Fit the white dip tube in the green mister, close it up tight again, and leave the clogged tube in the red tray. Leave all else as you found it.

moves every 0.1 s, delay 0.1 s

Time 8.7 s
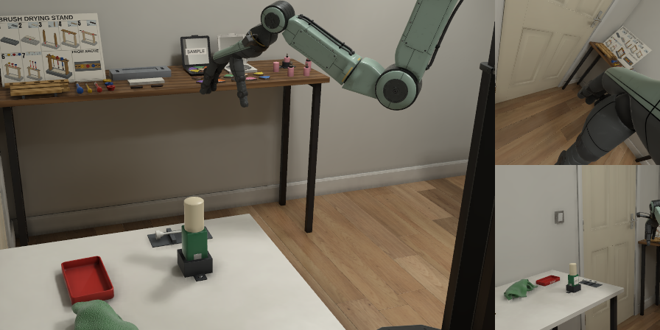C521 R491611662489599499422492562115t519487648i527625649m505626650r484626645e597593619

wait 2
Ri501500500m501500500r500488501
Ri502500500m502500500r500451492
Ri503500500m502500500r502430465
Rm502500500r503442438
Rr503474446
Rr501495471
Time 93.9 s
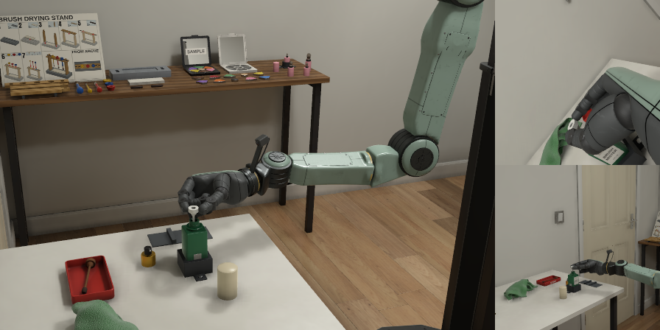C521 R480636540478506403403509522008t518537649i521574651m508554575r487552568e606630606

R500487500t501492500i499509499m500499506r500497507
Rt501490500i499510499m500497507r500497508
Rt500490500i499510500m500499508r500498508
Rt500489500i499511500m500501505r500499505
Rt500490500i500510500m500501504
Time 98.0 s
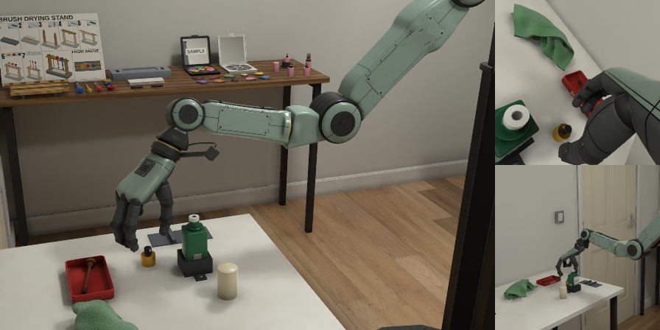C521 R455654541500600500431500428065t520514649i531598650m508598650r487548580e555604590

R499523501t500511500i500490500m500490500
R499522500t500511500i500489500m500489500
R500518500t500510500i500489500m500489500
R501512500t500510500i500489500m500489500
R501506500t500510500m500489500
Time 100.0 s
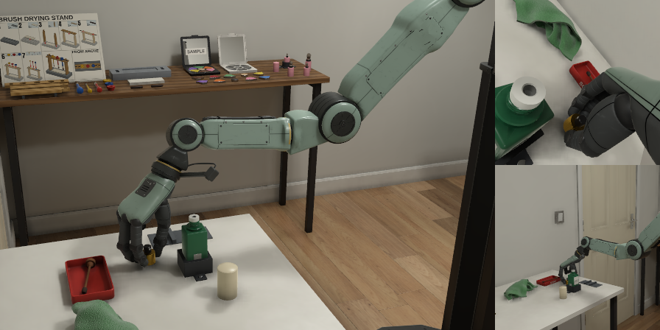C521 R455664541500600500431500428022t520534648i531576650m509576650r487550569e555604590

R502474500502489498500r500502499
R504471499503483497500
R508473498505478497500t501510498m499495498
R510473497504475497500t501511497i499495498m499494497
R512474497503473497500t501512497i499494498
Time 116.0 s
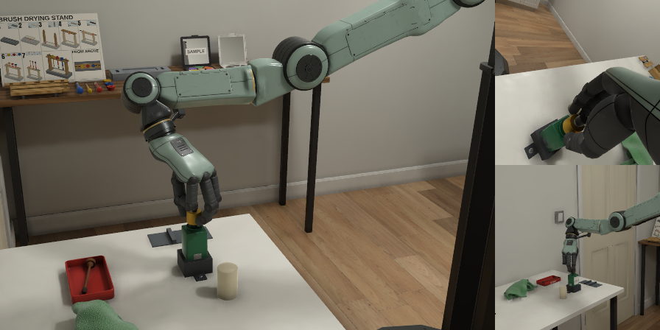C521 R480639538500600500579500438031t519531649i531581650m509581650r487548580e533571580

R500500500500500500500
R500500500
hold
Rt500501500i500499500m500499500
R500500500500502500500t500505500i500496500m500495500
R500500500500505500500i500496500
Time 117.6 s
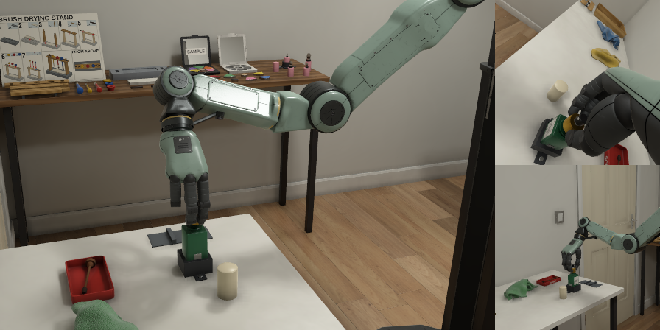C521 R480639538500600501517501401021t518535648i531576650m508575649r487548575e550599589

R501500499499540501500r500501497
R501500499500540501500
R501500499501539500500r500501497
R500500499500538500500
R500500499500538501500
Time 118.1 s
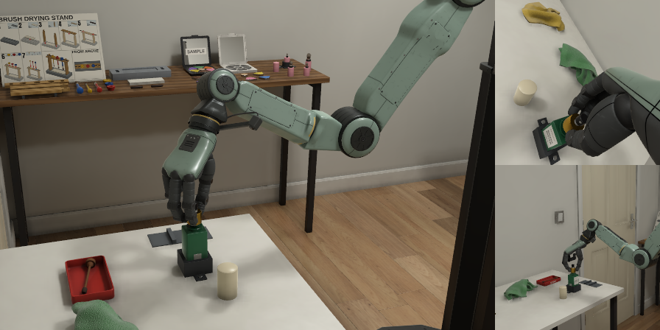C521 R480639538501600500445500416021t518536648i531576650m508575650r487550570e568614591

R501500499501538501500t504517496r500501498
R500500498501538500500
R500500498501537500500
R500500498501537500500
R500500498501538500500
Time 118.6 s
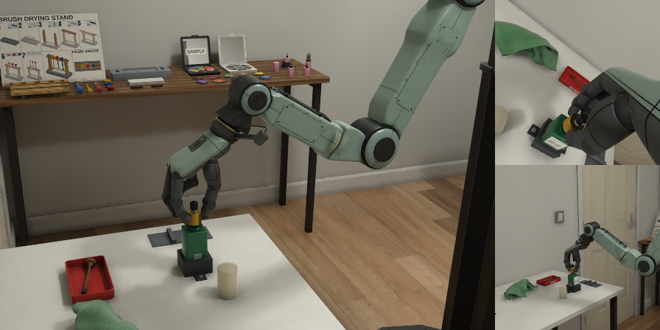C521 R480639538501600499404500473021t518536649i531576650m508575650r487551567e577618587

R500500498501539500500
R499500498501539500500
R499500499502540500500
R499500499502540500500
R499500499501541500500
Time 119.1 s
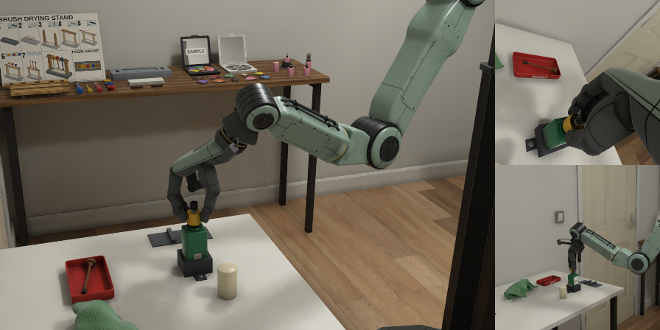C521 R480639538500600499411501545021t518536649i531576650m508575650r487551567e574613576

R499500499501541499500
R499500499501533499500
R499500499501517500500
R499499500501505500500
Rt505517495i498492498r500501500
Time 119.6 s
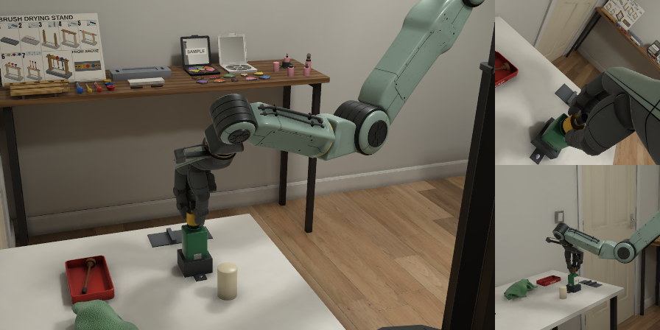C521 R480639538499600499453500588021t518536649i531576650m508575650r487551567e565601565

R499500500
R499500500501498499500t503509498i499495499m500496499
R499500500501496499500t500501500i500499500m500499500r500499500
R499500500500494500500t499500500i501500500m500501500
R499500500500491500500t499500500i500501500
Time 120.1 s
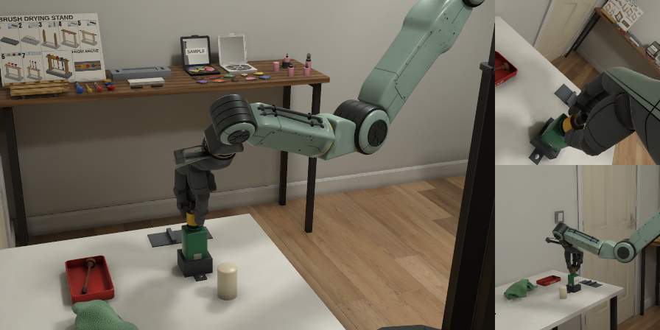C521 R480639538500600500451500587022t519535649i531577650m508575650r487552567e565601565

R499500499500484500500t500500499m500501500
R500501500500472500500t500499500i500502500m500501500
R500501500500462500500t500497500i500504500m500504500
R500500501500459500500t500496500i500503500
R500499500500459500500t500498500i500501500
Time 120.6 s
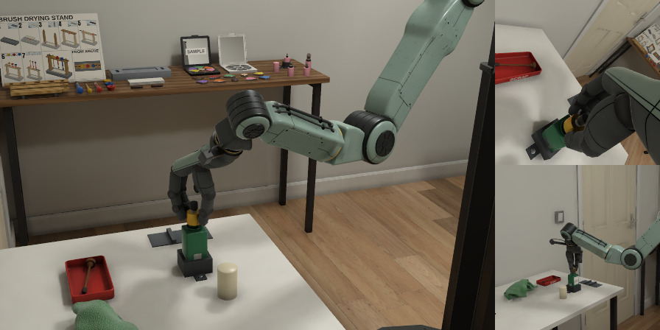C521 R480640538500600500420500560027t518532649i531579650m508578650r487551567e572610572

R500500500500460500500r500498505
R500501500499462500500t501501500r500499506
R501501500499463500500i500501500r500499506
R500500501499462500500r500499507
R500500501499462500500r500499506
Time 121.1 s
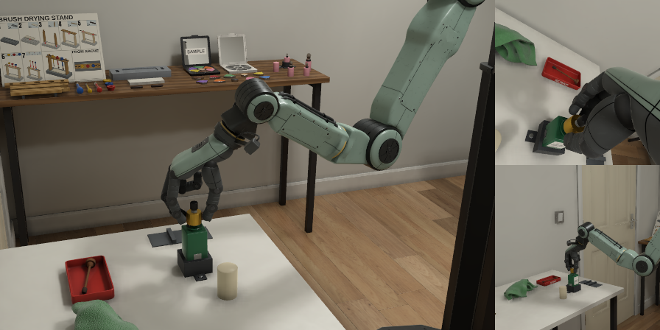C521 R480639538500600501401500490031t519530649i531580650m508581650r487549573e577617584

R500500500499463500500
R500500500499463500500r500500502
R499500500499462499500
R499500500500462499500
R500500500500462499500
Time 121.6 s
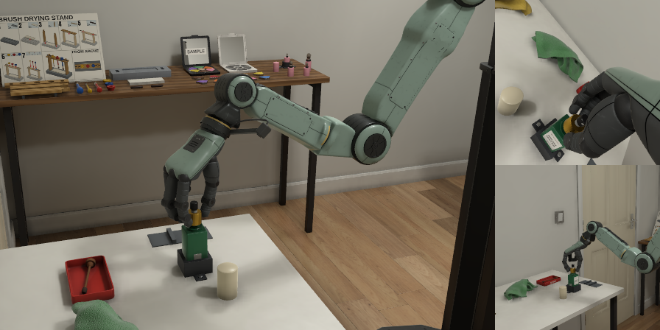C521 R480639538499600500432500427031t519531649i531581650m508581650r487548579e571616591

R500500500499460499500
R500500500499459499500
R500500500500460499500
R500500500500461499500
R500499500500463499500
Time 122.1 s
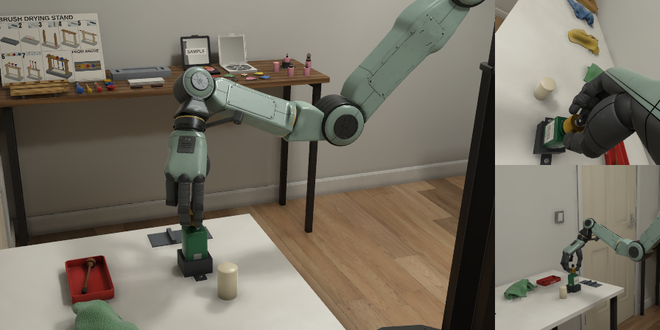C521 R480640538499600500500500400031t519531649i531581650m508581650r487548579e555604591

R500499500500466499500
R500499500500469500500
R500499500500475500500
R500499500500480500500
R500499500501482500500
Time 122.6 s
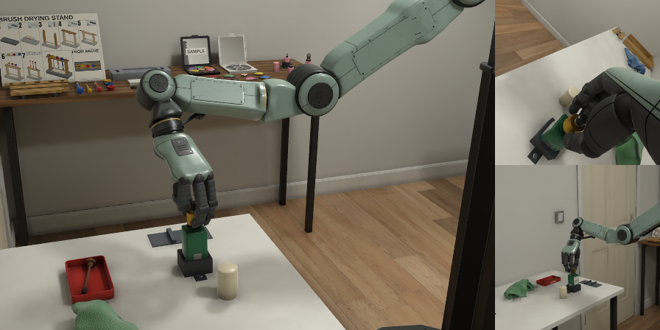C521 R480640538500600499558500418031t519531649i531581650m508581650r487548579e540585585

R500500500501482500500
R500500500500484500500
R500499500500491500500
hold
hold
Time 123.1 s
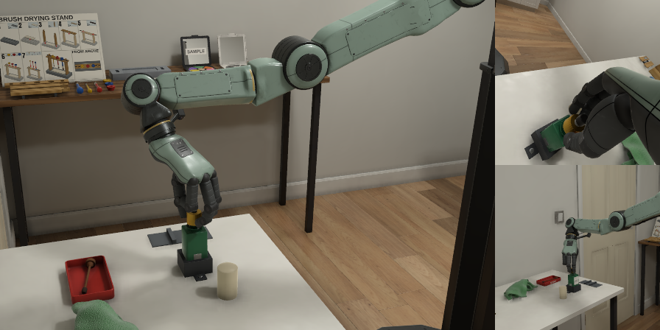C521 R480639538500600500579500439031t519531649i531581650m508581650r487548579e533570580

hold
R500500500500503500500t500503500i500497500m500497500
R500500500500506500500t500506500i500494500m500494500
R500500500500508500500
R500500500500510500500t501500500i500494500m500495500
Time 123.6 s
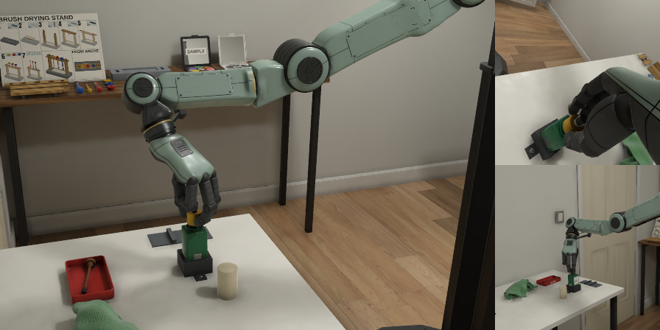C521 R480639538500600500576500435026t519533649i531578650m508578650r487548579e534573581

R500501500500516500500t501506498i499498499m500498498
R500501500500522500500t502513496i499496498m500496497r500500497
R501500500500525500500t502520494i498493497m500494496r500500496
R501500500499527500500t502518495m500493497
R501500500499530500500i499492498r500500497
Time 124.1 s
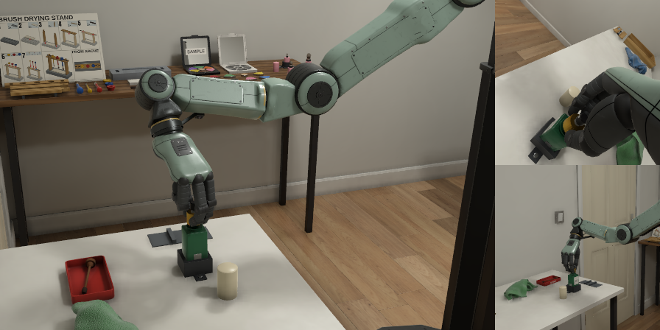C521 R480640538500600501551500414022t519535648i531576650m508575649r487548577e542588586

R501500499500534500500r500500497
R501500499500537500500r500500497
R500500499500539500500r500501497
R500500499500540500500r500501497
R501500499500540501500
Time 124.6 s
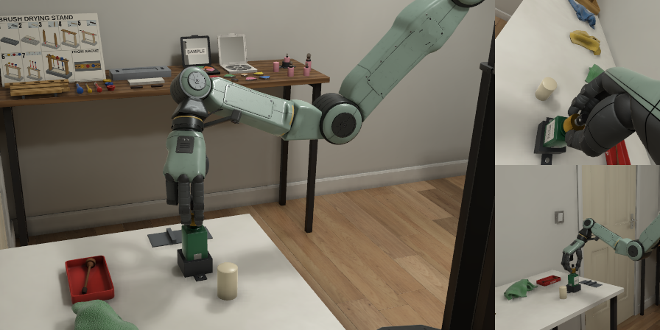C521 R480640538501600500487500401021t518535648i531575650m508575649r487549572e557606591

R500500499500539501500t504518496r500501497
R500500499500538501500
R500500499501537500500
R500500499501537500500t504517495r500502499
R500500499501537501500
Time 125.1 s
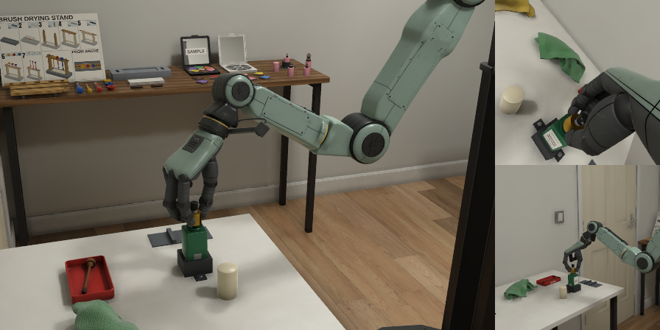C521 R480640538501600500424500435021t518535649i531576650m508576649r487550568e573616590

R500500499501536501500
R500500499501537500500
R499500499501538500500
R499500498501538500500
R499500499501539500500
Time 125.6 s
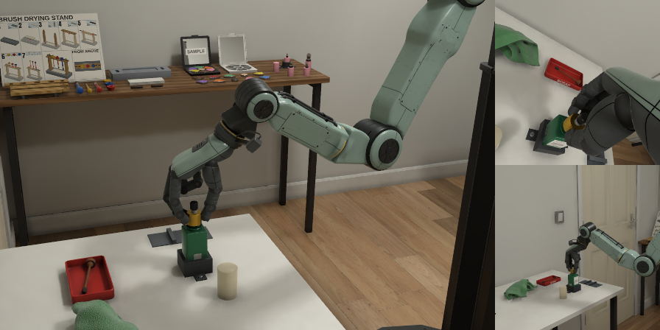C521 R480640538501600499400501500021t519535649i532576650m508576649r487552568e578617583

R499500499502540500500
R499500499502540500500
R499500499501541500500
R499500499501542499500
R499500500501535499500
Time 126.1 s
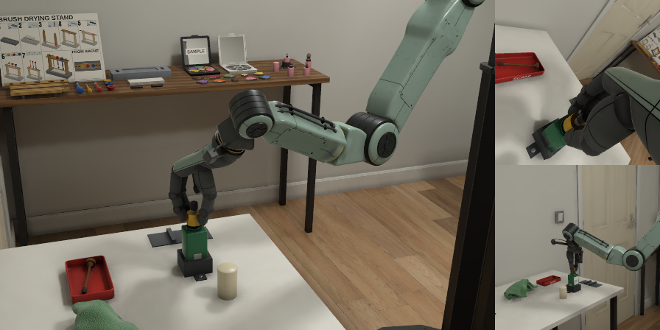C521 R480640538499600499427500569021t519535648i531576650m508576649r487552568e571608571

R499499500502519499500
hold
hold
R499500500500497500500t503515496i498493498m500494498
R499500500500494500500t501506498i499497499m500498499
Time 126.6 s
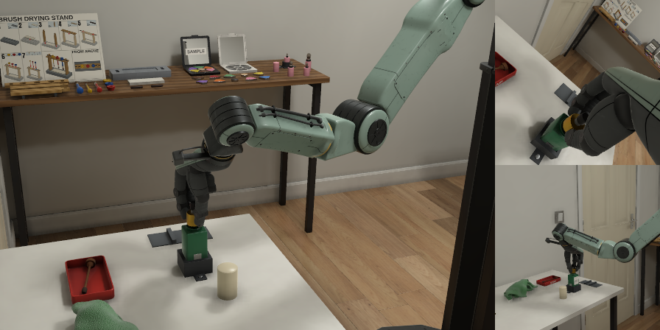C521 R480640538500600500453500588021t519535648i531576650m508576649r487552568e564601564

R499500500500492500500t500499500i501500500m500501500
R499500500500488500500i501500500
R500500500500477499500i500501500m500501500
R500500500500465499500t500500499i500502500m500501500
R500500500500460500500t500498500i500503500m500502500
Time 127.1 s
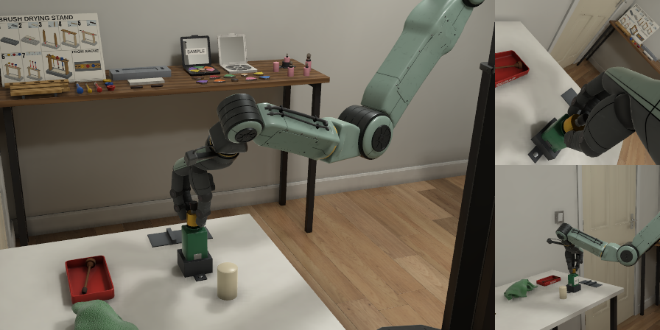C521 R480640538500600500434500575025t519533649i532577650m508577649r487552568e568606568

R501500501500459501500t500497500i500503500m500503500
R500500501500460501500
R500500500500461500500t500499500i499502500r500498504
R500501500499462500500r500499506
R500501500499463500500r500499506
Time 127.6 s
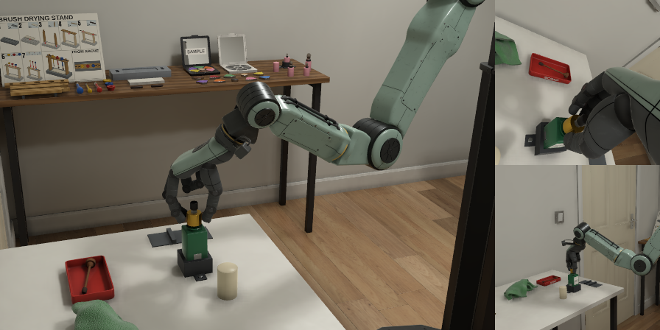C521 R480640538500600501400500509031t519531648i532580650m508581649r487551568e577616581

R500500501499464500500r500499506
R500500501499464500500r500498505
R500501500499464500500r500498505
R500501500500464499500
R500500500500463499500
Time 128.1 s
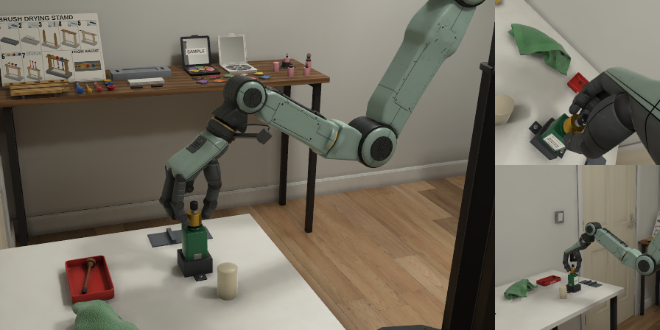C521 R480640538499600500417500444031t519531648i531581650m508581649r487549578e575617589

R500500500499462499500
R499500501499461499500
R499500501500460499500
R500500500500460499500
R500500500500460499500
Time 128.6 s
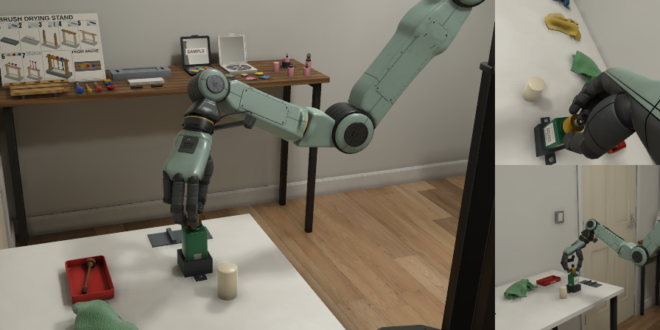C521 R480640538499600500476500403031t519531648i531581650m508581649r487548580e561609591

R500499500500462499500
R500499500500465499500
R501499500500468499500
R501499500500472499500
R500499500500477500500
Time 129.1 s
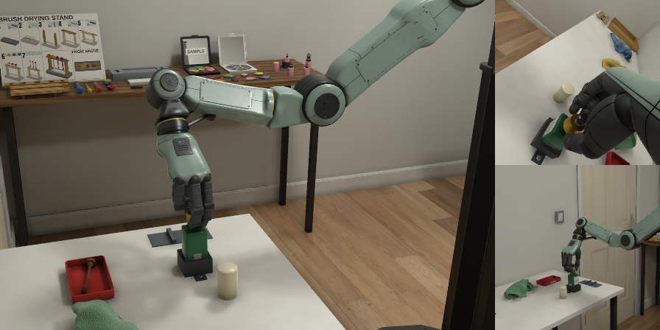C521 R480640538500600500544500410031t519531648i531581650m508581649r487548580e544591587

R500500500500481500500
R500500500500482500500
R499499499500482500500
R500499500501486500500
R500499500501493500500
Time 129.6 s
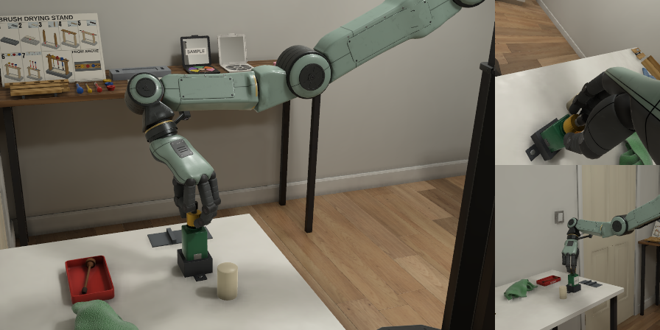C521 R480640538500600499575499434031t519531648i531581650m508581649r487548580e534574581

hold
hold
hold
R500500500500503500500t501503500i500497500m500498500
R500500500500505500500t501505500i500495500m500496500
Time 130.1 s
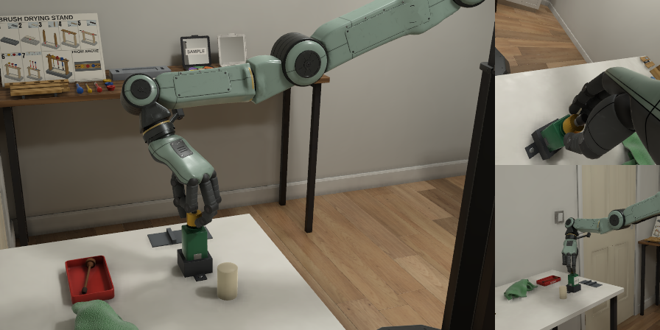C521 R480640538500600500579500439031t519531648i531581650m508581649r487548580e532569579

R501501500500508500500i500495500m500496500
R500500500500511500500t500499500i500495500m500496500
R500501500500516500500i499500500m500496500
R500500500500522501500t501507499i499497499m500498499r500500499
R500500501500525500500t501514497i499494498m500496498r500500497
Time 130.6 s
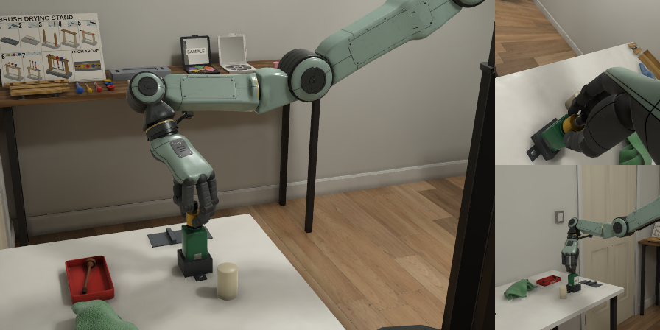C521 R480640538500600500566500425025t519532649i531576650m508576650r487548580e537580583

R501500501499527500500t502519495i499491497m499494497r500500496
R500500500499530500500m499493497r500500496
R501500500500533500500i499490497m500492497r500500497
R501500499500537500500r500500497
R501500499500540500500r500500497
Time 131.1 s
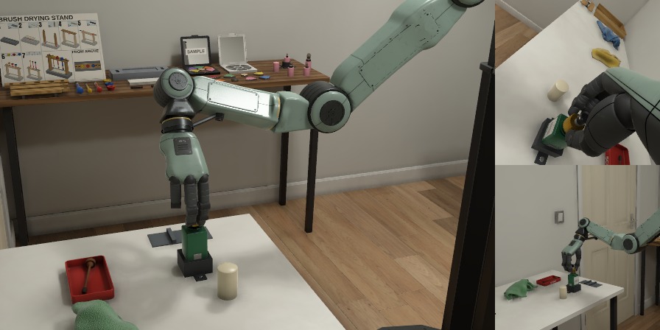C521 R480640538500600500517500401021t518535648i531576650m508575649r487548575e550599590

R501500500500540500500r500501497
R501500499500539501500r500501497
R501500499500539501500
R501500499500538500500t504517495r500501497
R500500499500538500500
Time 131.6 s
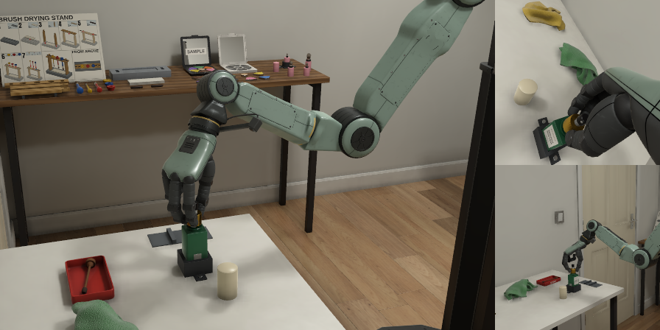C521 R480640538500600500445500416021t518535648i531575650m508575649r487549570e568614592

R500500499501537501500
R501500499501536501500t505517495r500502499
R500500499501536500500
R500500499501537500500
R500500498501538500500
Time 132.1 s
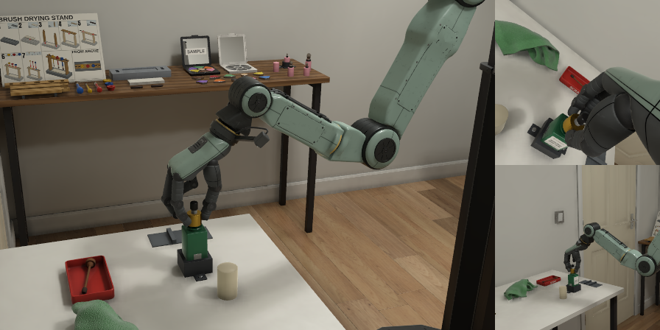C521 R480640538500600499404500472021t519535648i532575650m508575649r487552567e577618587

R500500498501538500500
R500500498501539500500
R500500498501540499500
R499500498501540499500
R499500499502540499500
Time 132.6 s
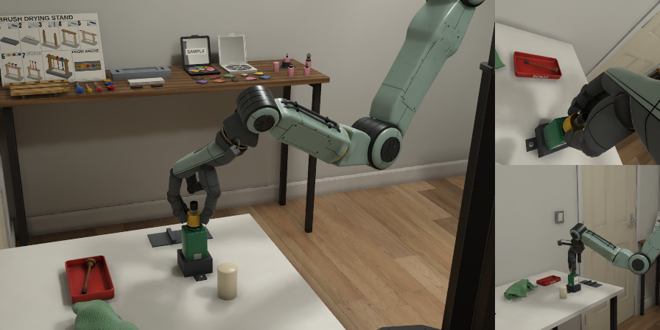C521 R480640538500600498410500544021t519535648i532575650m508575649r487552567e575613576

R499500499502540499500
R499500499501535499500
R499499499501520500500
hold
hold
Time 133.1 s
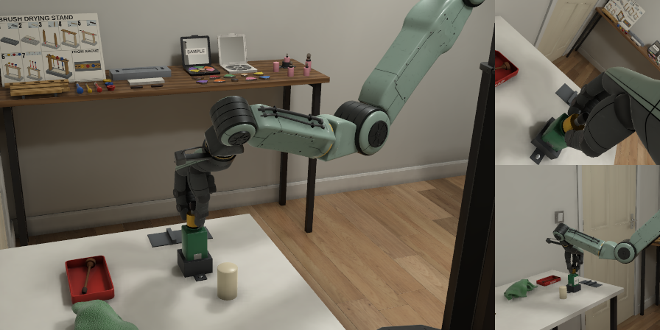C521 R480640538499600500453500588021t519535648i532575650m508575649r487552567e565601565

R500500500500500500500
hold
hold
hold
hold
R500500500500500500500
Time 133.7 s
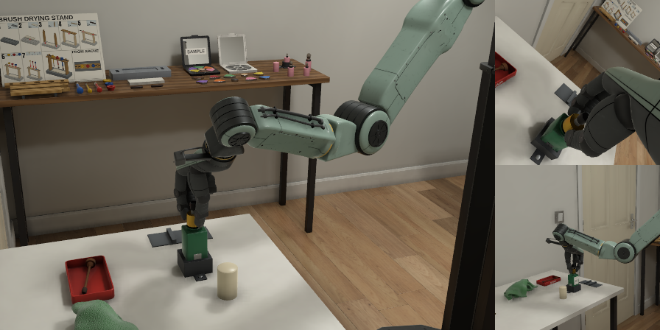C521 R480640538499600500453500588021t519535648i532575650m508575649r487552567e565601565

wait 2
Rt505518495i497490497m499494498
R499500500500499500500t503511498i498494499m500496499
R499500500500497499500t500502500i500499500m500499500
R499500500500494499500t499500500i501500500m501500500
R499500499500491499500t499500500m500501500
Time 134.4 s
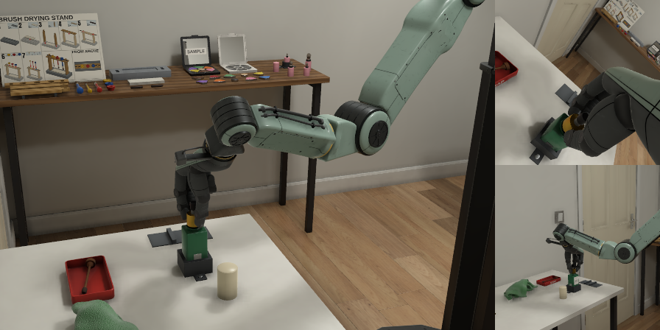C521 R480640538499600500450500587023t520534649i531576650m508575649r487552567e565602565

R499500499500485500500t500500499i500501499
R499500500500473500500t500499499m500501499
R500500500500463500500t500497499i500503499m500503499
R501500500500460500500i500503500
R501500501500460501500
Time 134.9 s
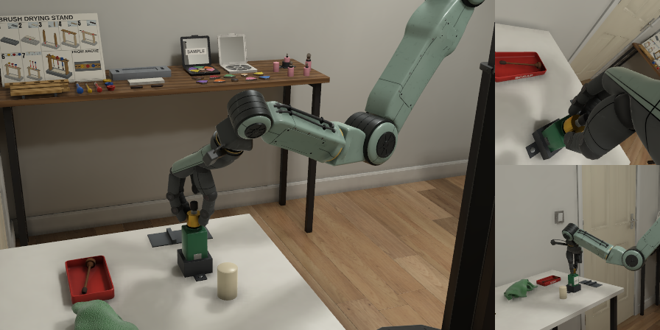C521 R480640538501600500416501554028t519531648i532578649m508578649r487552567e572610572

R500500501500460501500t500501501i500502501r500499502
R500501500499462500500m500501501r500497507
R500501500499463500500r500497508
R500500501499463500500i499500500m500501501r500498508
R500500501499464500500r500500505
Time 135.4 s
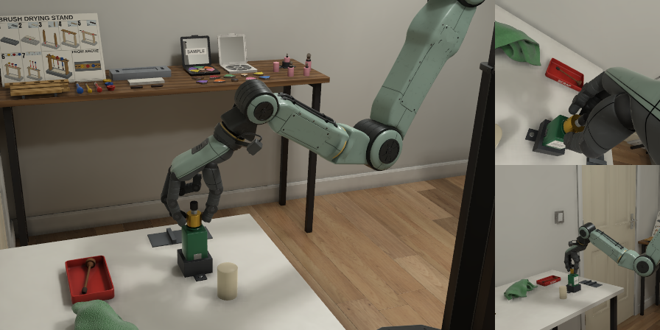C521 R480640538500600501401500484030t519531649i532581650m508580650r487549575e578617584

R500500500499464500500r500500503
R500501500500464499500r500500502
R500501500500464499500
R500500500499463499500
R500500500499462499500
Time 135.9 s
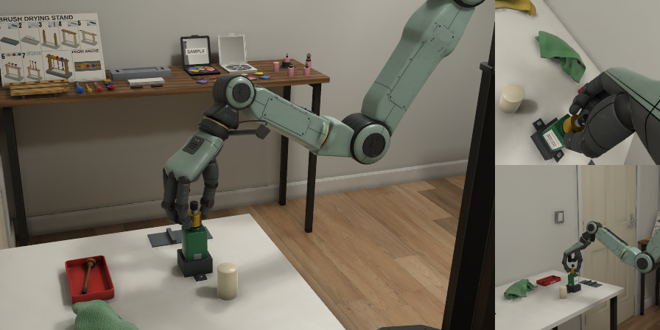C521 R480640538499600501434500425030t519531649i531581650m508581650r487548579e572616590

R500500501500461499500
R500500501500460499500
R500500500499460499500
R500500500500460499500
R500499500500463499500
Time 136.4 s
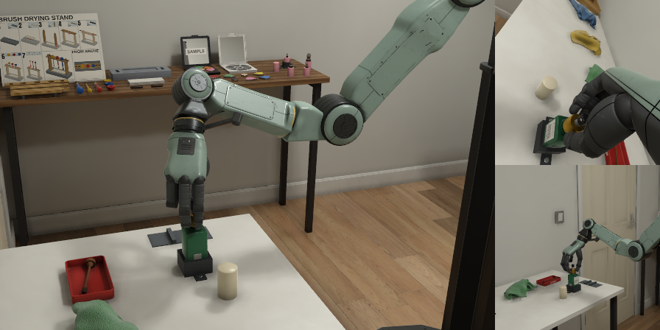C521 R480640538499600500503500400030t519531649i531581650m508581650r487548579e556605591

R500499500500466499500
R501499500500468499500
R501499500500473499500
R500499500501479500500
R499500500501482500500
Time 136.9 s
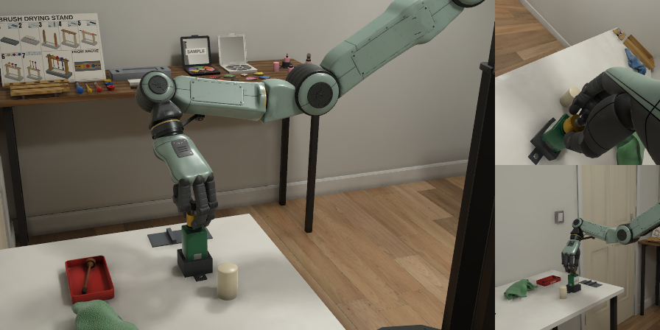C521 R480640538500600499558499419030t519531649i531581650m508581650r487548579e541587585

R500499500500483500500
R500499500500483500500
R500500500500487500500
hold
hold
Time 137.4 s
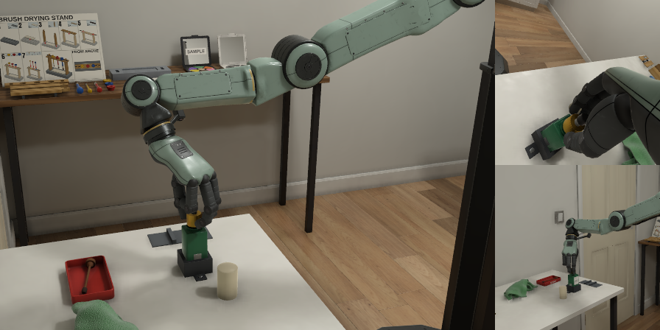C521 R480640538500600500579499438030t519531649i531581650m508581650r487548579e533570580

hold
R500500500500503500500t500502500i500498500m500498500
R500500500500505500500t500505500i500495500m500495500
R500500500500507500500i500495500m500495500
R500500500500510500500t501500500i500495500m500495500
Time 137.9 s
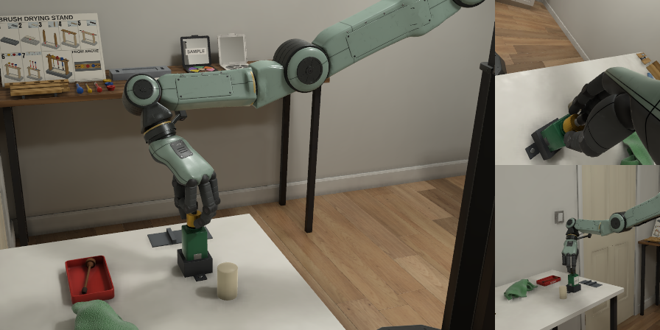C521 R480640538500600500576500434025t519533649i531578650m508578650r487548579e534572581

R501500500500516500500t501502500i500499500m500499500
R501500500500522500500t502518495i499492497m499493496r500500498
R500500500500526500500t504534488i498485495m499486493r500500496
R500500500500529500500t506544480i497480492m499480490
R500500500500531500500t506542481r500500496
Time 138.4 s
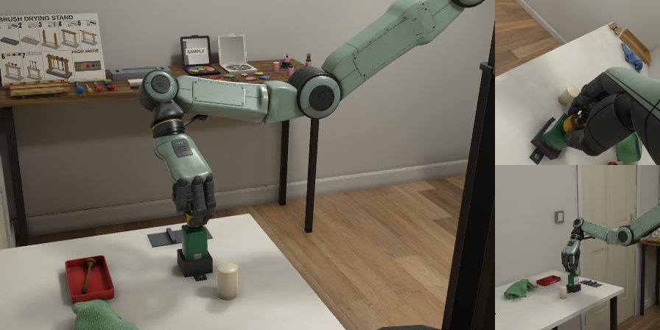C521 R480640538500600500545500411020t518536648i531575650m508575649r487549577e542588586

R501500499500532500500i496480492r500500497
R501500499500532501500m499480491r500500497
R500500499500532501500r500501497
R500500499500533500500
R500500499500532500500t508541482r500501497
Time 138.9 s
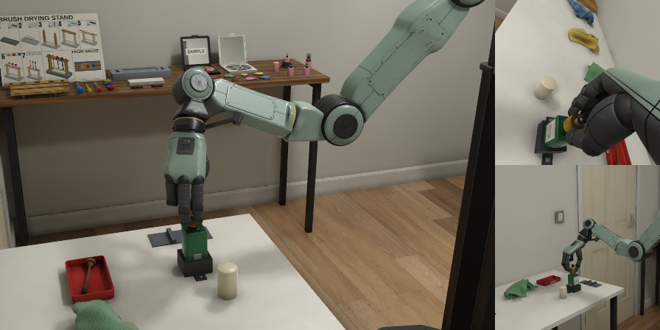C521 R480640538500600500486500401019t518537648i531575649m508575649r487549571e557606591

R500500499500532500500
R500500499500532500500r500501497
R500500499500532501500
R500500499501532501500
R500500499501532500500r500501499
